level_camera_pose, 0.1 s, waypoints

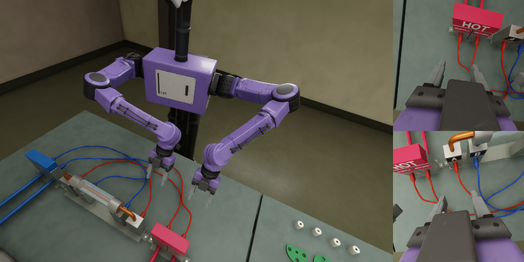R -89 681 391, -19 90 -40, -90 0 43, 60. L 88 680 306, -20 89 -41, -90 0 43, 61. Base. Camera 876, 8 70 71, 99 -12 0
R478670348481590460410500543060 L522670327480589459410500543061 B500500500

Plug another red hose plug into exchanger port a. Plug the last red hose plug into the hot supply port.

done
